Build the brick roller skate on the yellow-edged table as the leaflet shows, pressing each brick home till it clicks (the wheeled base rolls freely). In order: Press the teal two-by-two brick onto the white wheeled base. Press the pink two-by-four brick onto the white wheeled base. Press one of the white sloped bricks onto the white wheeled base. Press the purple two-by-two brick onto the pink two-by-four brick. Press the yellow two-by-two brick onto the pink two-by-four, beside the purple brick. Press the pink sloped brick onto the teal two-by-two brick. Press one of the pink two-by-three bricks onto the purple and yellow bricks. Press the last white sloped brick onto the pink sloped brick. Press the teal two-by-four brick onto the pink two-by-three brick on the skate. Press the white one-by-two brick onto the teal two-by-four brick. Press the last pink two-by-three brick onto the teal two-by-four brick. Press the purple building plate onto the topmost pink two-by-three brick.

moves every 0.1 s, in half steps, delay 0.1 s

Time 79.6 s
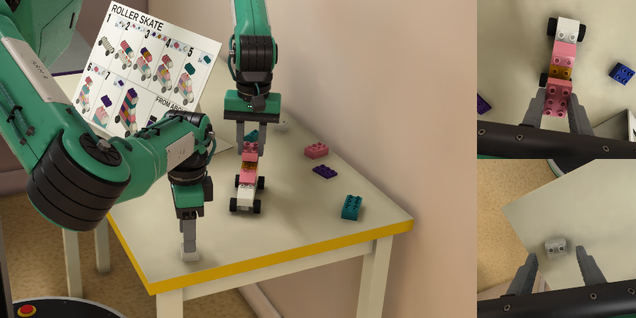C528 R480695530500600501483499599054e452614445 L509680593500600501401500511031e497602682

hold
hold
R498504500 L500504500500502500500
R496510501 L500508502
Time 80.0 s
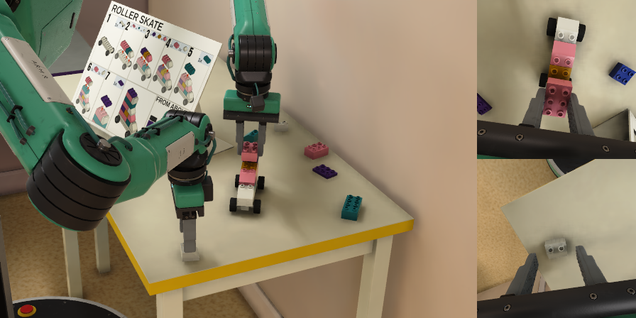C528 R480695530500600501483499599054e452614446 L509680593500600501401500511031e497602682

R496512501 L498506502
R498512500500502500500 L498502502
R498510500 L496502501
R498510500 L498504500
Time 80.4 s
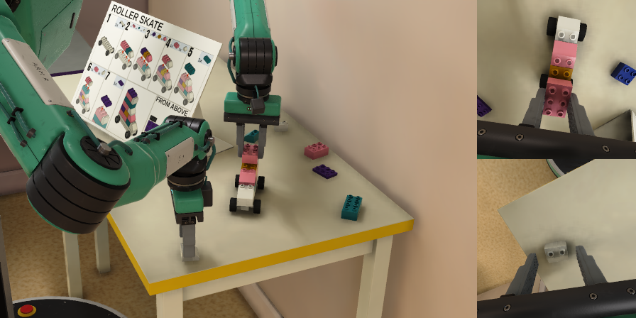C528 R480698530500600501484500599054e452615446 L509681593500600501401500511031e497603682

R498510502 L498510500
R498512502 L498518502
R498510500e507500505 L498524502
R500508500 L498524502e501508494
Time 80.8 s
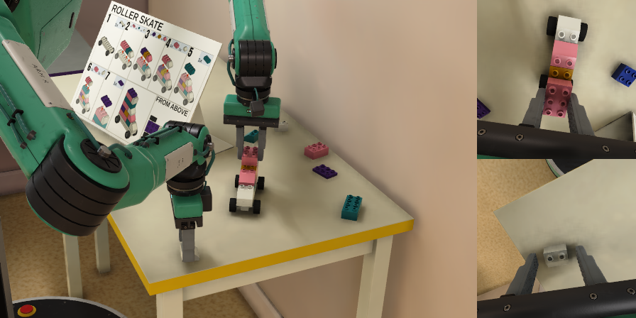C528 R480700530500600501484499599054e452616446 L509682593501600500401501511031e497603682

R500506500 L499524504
R500504502
R500504502 L499516504
L499508504
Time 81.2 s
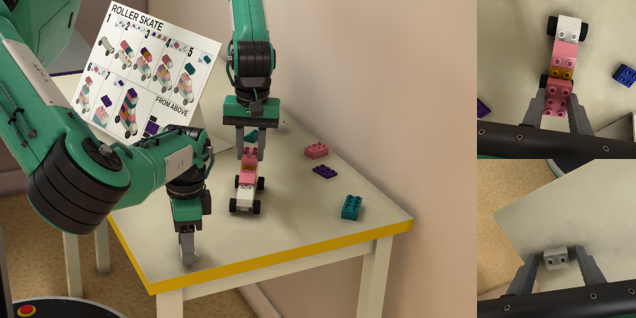C528 R480702530500600501484499599054e452616447 L509683593501600501401501511031e497603681

L499506504
hold
hold
hold
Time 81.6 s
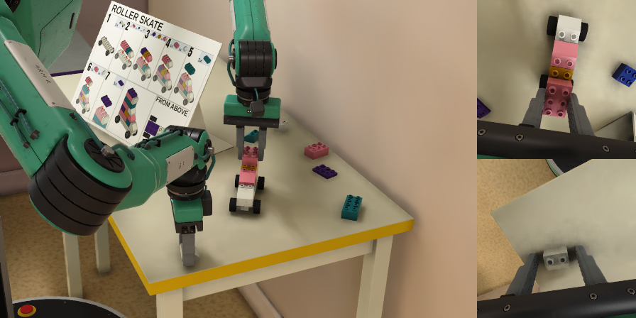C528 R480702530500600501484499599054e452616447 L509682593501600501401501511031e497603682

R500500500500500500460 L496504503500500502524
R500500502500500500460 L498502502
R498498502500500500460 L498498500
R496494503500502500490 L498490502
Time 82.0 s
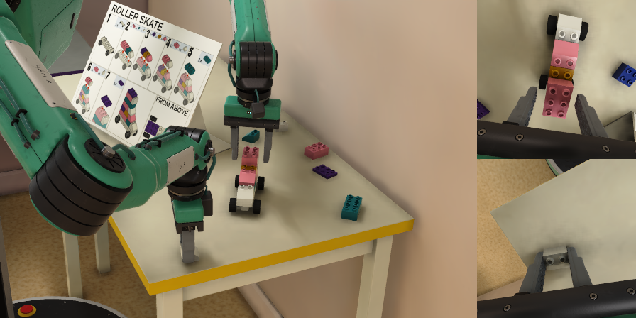C528 R480702530500600501484499599031e452617447 L510683593500600501401500511055e497603681

R498474502500508498490 L500468508500496498500
R501452506500516500490 L504450520500494498500
R507450517498528500500 L515458554498490500500
R514458530498536500500 L524480591498488500500
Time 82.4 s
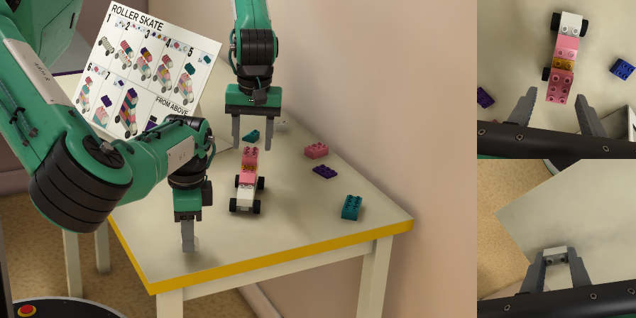C528 R481694531500600500496500600031e453615447 L511675598500600500400500507055e495598688

R518468539500540500500 L530500610500488500500
R520472541500540500500 L530512610500488500500
R520476541500540500500 L530518608500486500500e453492571
R520478541500540500500 L530520608502486500500e454490564
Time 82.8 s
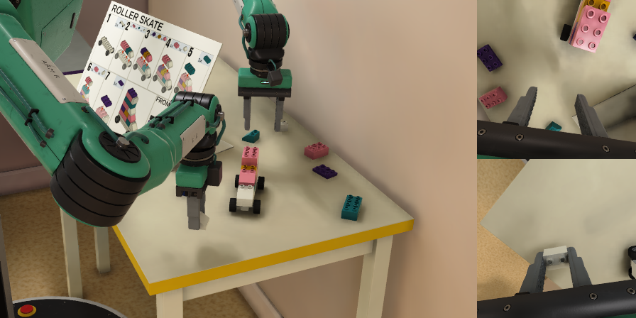C528 R485688540500600500526500597031e459617453 L518677622500600500400500498055e485596705

R521480543502538500500 L529520606502488500500e456490556
R523482542502538500500 L528522609500488500500
R523484542500540500500 L530522608500488500500
R523484544500540500500 L529524606500488500500
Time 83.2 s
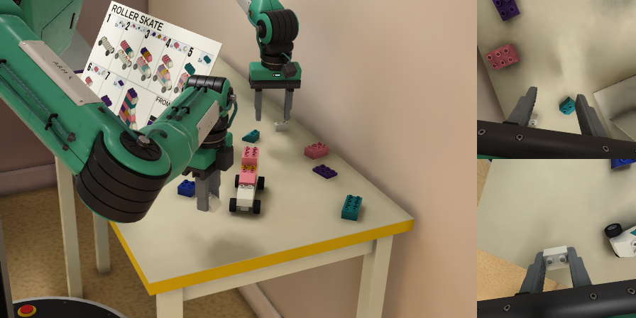C528 R490685549500600500552500585031e465620461 L524682645500600500401500488055e474595717

R521484545500540500500 L529530604502488500500
R523484542500540500500 L526534599502486500500
R521484543500538500500 L518538572500486500500
R523484542502538500500 L510536541500488500500
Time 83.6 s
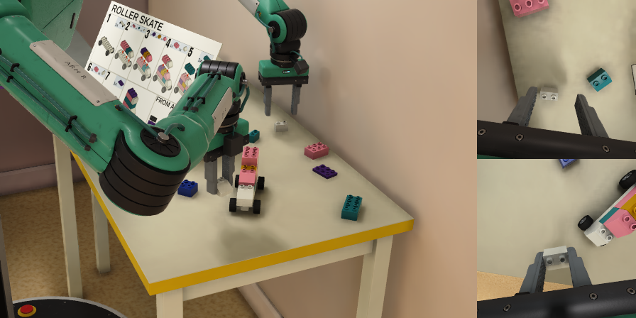C528 R495681559500600499575500566031e470623470 L530690665500600500402500479055e467596723

R523486542502540500500 L503522516
R523486542502540500500
R521486543500540500500
R521484543500540498500e524502548
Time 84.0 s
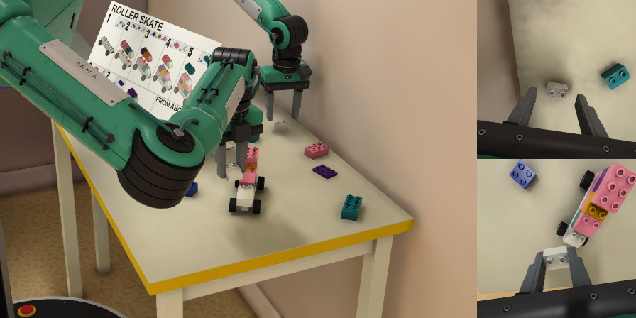C528 R501679568500600500591500541031e474626480 L531693667500600500403500476055e467598723

R521486543500538498500
R523488542502538500500
R523490542502540500500
R520490541500540500500
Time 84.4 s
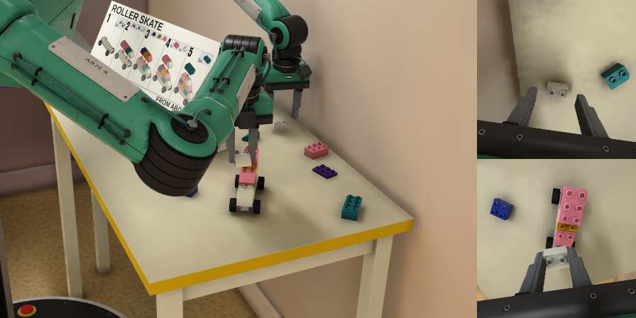C528 R506676578500600500599500513031e478627490 L531693667500600500403500476055e467598723

R516498531500540500500
R510504520502536500500
R504504507502522500500
hold
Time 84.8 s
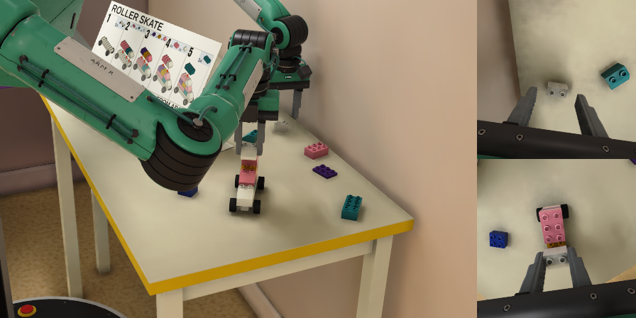C528 R508677583500600500599500490031e479629495 L531693667500600500403500476055e467598723

hold
R498498498500500500500
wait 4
R497498496 L499498496
hold
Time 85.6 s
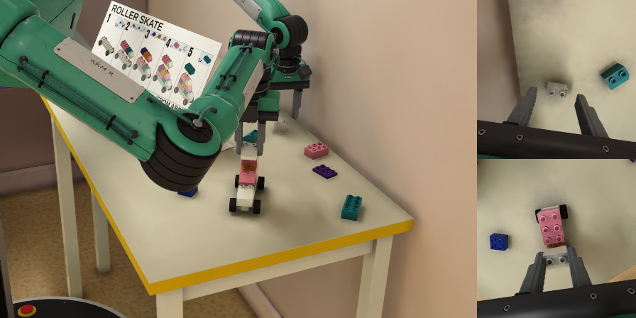C528 R509677583500600500599500488031e479629496 L531693667500600500403500476055e467598723

L497498496
hold
hold
R495510497
R495520497
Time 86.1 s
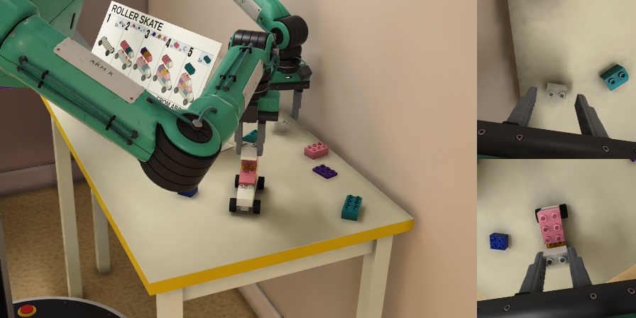C528 R508677583500600500599500488031e479630496 L531693667500600500403500476055e467598722

R498524498
R498524502
R498518502
R498508500
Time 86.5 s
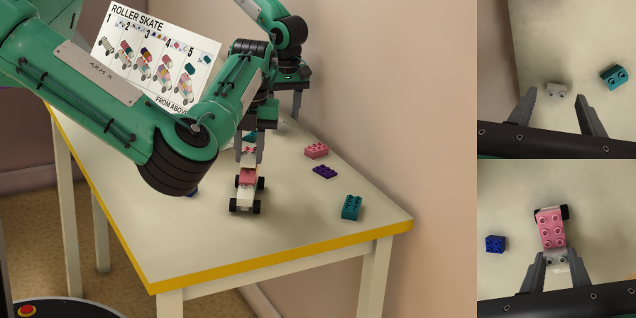C528 R508683583500600500599500488031e477632496 L531693667500600500403500476055e467598722

R498504498
R498502498
R500502498
R500502500
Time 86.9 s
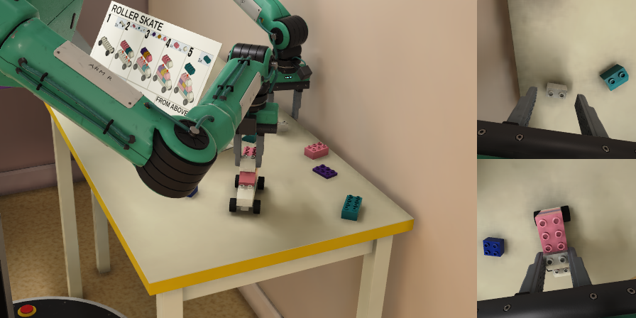C528 R508684583500600500599500488031e477632496 L530693667500600500403500476055e467598722

R498510498
R498516498
R498522498
R498522498
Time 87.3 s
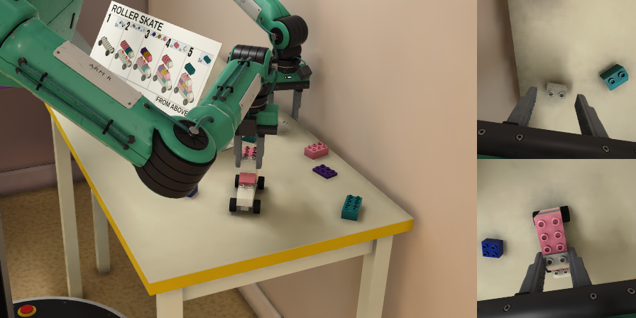C528 R508685583500600500599500488031e477632497 L530693667500600500403500476055e467598722

R497524496
R497522495
R497516495
R497508496
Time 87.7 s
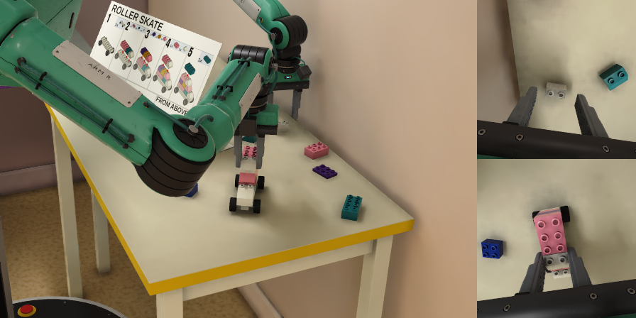C528 R508685583500600499599500488031e477632497 L530693667500600500403500476055e468598722

R497506496 L500496498
hold
hold
hold
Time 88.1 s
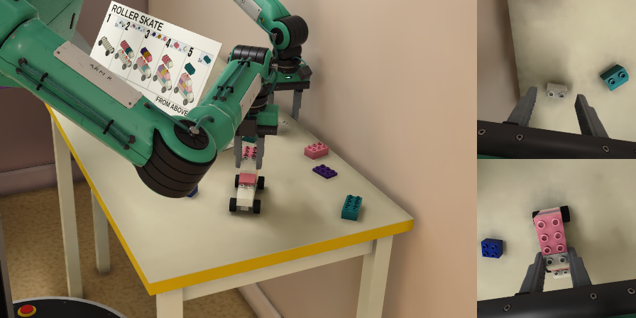C528 R508685583500600499599500488031e477633497 L531693666500600500403500476055e467598722

R498502498502500500524
R498500498
R498498498
hold
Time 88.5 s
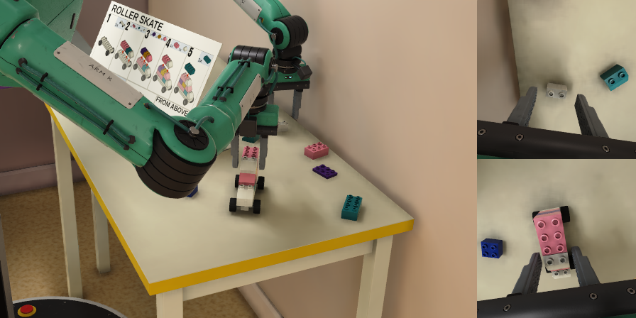C528 R508685583500600499599500488055e477633496 L531693666500600500403500476055e467598722

hold
hold
hold
hold
R498470498500502500500
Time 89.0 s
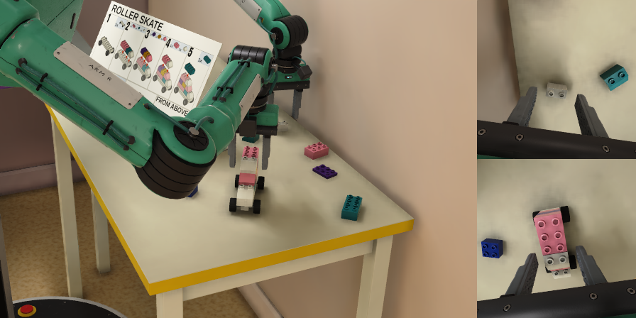C528 R508685583500600500599500488055e477633496 L531693667500600500403500476055e467598722

R501444496500504500500
R527432491500506500500
R556444485500508500500
R582476482500508500500
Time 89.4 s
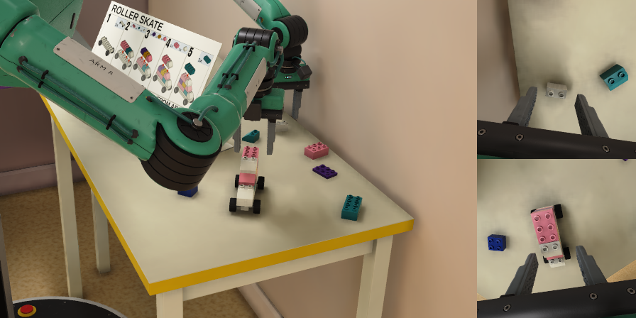C528 R514673582500600500599500484055e480627496 L530693666500600500403500476055e467598722

R596512479500508500500
R599536476500508500500e513486524
R595544477500506498500e512488530
R595548477500506498500e512492540
